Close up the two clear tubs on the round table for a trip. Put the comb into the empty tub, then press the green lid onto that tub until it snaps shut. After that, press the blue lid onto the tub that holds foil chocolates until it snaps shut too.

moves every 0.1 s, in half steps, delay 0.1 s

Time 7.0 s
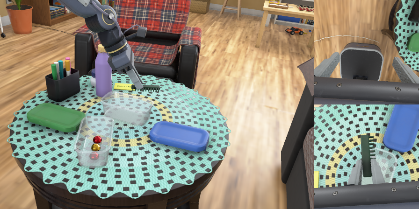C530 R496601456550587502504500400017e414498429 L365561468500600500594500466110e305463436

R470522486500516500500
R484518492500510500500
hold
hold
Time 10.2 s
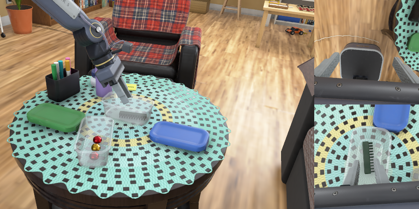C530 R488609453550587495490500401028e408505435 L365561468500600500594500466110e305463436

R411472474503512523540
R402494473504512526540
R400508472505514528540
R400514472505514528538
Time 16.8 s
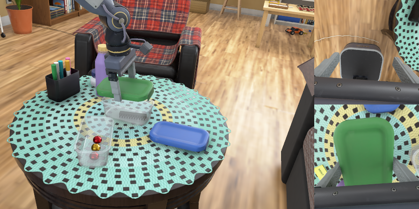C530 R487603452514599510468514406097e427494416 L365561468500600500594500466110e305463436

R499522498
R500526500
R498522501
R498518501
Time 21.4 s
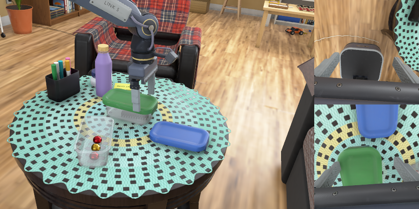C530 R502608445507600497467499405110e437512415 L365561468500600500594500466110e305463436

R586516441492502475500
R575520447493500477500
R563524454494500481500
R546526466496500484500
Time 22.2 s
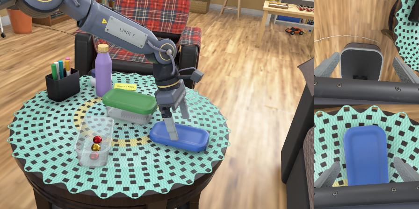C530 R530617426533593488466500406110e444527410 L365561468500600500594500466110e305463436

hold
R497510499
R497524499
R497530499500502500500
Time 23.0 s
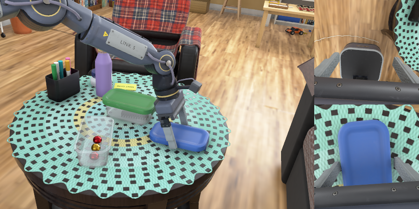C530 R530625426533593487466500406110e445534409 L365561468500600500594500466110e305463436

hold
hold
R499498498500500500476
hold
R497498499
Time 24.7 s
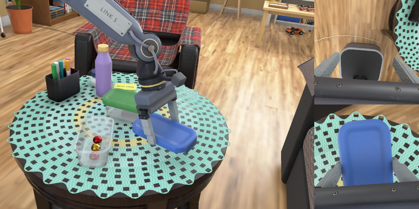C530 R517610409529594484441504419097e439507410 L365561468500600500594500466110e305463436

R439474467504538500500
R435474473506538500500
R432478478506538500500
R430480483506538498500
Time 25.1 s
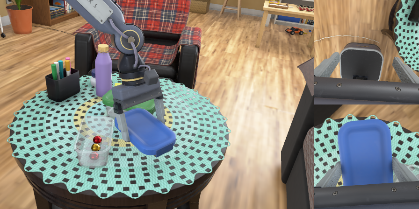C530 R504605402523595481420507440097e433496411 L365561468500600500594500466110e306463436

R430480492506538498500
R426482500506538498500
R422486506504538498500
R423490513504536498500
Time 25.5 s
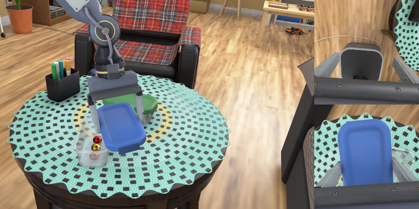C530 R489601400519596479407511466097e423488414 L365561468500600500594500466110e306463436

R426494520504534498500
R438502522503528497500
R453510517503518497500
R472508512502510499500
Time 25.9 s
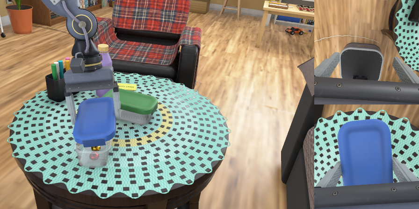C530 R473601404515596478401513490097e413485420 L365561468500600500594500466110e306463436

R487504505
hold
hold
hold
R500510500
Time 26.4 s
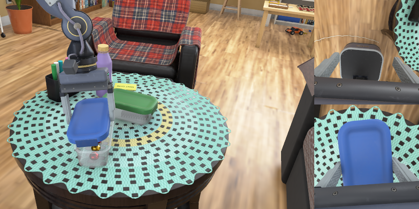C530 R470602405515596478401514495097e411486422 L365561468500600500594500466110e306463436

R500524500502502499500
R499528498
R497526499
R500520500
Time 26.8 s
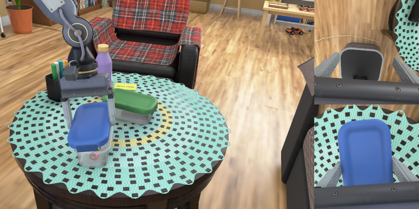C530 R470607405514597478401514496097e413488423 L365561468500600500594500466110e306463436

R502512504
R504506509
R505500513
R505498511
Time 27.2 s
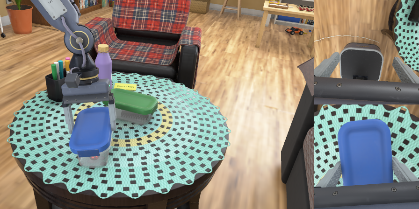C530 R471610407515597478401514496097e415491424 L365561468500600500594500466110e306463436

R501498508
R500498504496500500500
R499500503493500499500
R501504502491500499500
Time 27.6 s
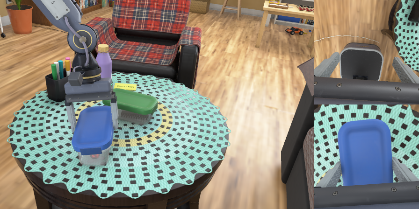C530 R471610408514596478401514496097e414493426 L365561468500600500594500466110e306463436

R502504499490500502500
R504504498494500507500
R504504498498500512500
R502504499499500513500
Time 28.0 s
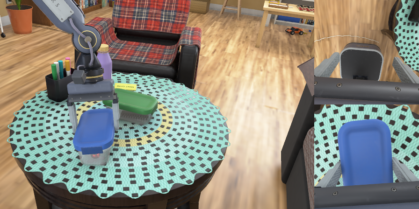C530 R472612409513595471401512495097e413497429 L365561468500600500594500466110e306463436

R500504500499500513500
R499506498500500511500
R498508496501500508500
R497504497500500504500
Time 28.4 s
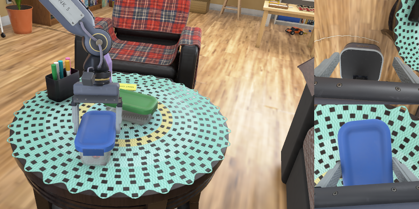C530 R473613409503595470400502495097e418500427 L365561468500600500594500466110e306463436

hold
hold
hold
R497506499
R497514499
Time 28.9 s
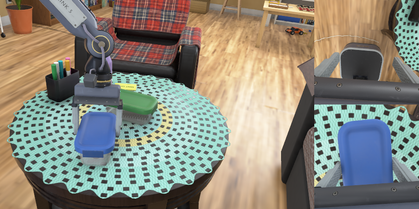C530 R473614408501595470400500495097e419500427 L365561468500600500594500466110e306463436

R497520499
R497524499
R497524499
hold
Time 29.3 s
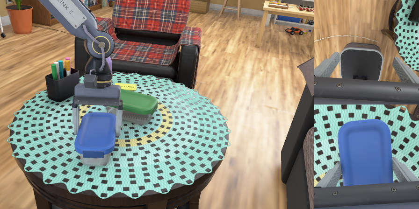C530 R473614409501595470400500495097e419501427 L365561468500600500594500466110e306463436

hold
R497510499
R497498499503500501513
R497496499
hold
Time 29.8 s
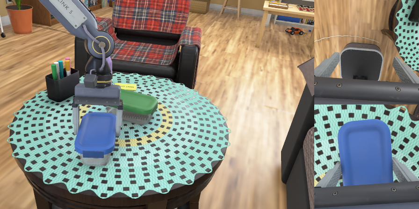C530 R473614409501595470400499495097e419501427 L365561469500600500594500466110e306463436

R497496499500500500500
hold
hold
R499494498
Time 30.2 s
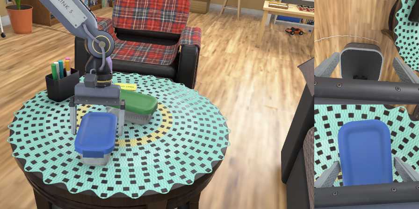C530 R473614409501595470400499495110e419500427 L365561468500600500594500466110e306463436

R497474497
R490448496502500499500
R478424494513500499500
R466408490526500500500
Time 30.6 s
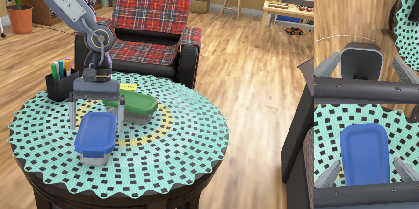C530 R472610408501596470400499495110e417496425 L365561468500600500594500466110e306463436

R455406486533500501500
R450418484534500503500
R455438486527500502500
R468460490515500500500
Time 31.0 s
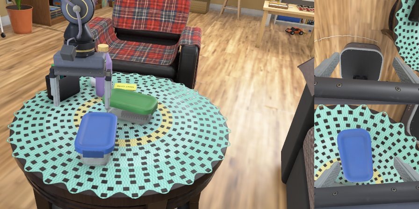C530 R463590406500600493400500495110e412472407 L365561468500600500594500466110e306463436

R484482494
R494494496
R497498499
hold
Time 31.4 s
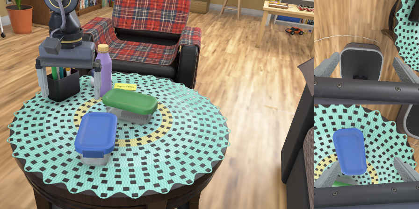C530 R459584404500600500400500494110e409465399 L365561468500600500594500466110e306463436

hold
hold
hold
hold
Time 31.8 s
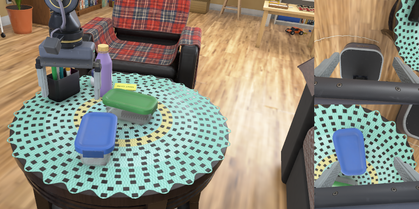C530 R459584404500600499400500495110e409465399 L365561468500600500594500466110e306463436

hold
hold
hold
hold
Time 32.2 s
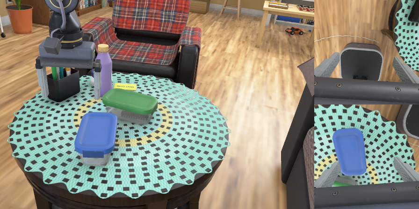C530 R459584404500600499400500495110e409465399 L365561468500600500594500466110e306463436

done
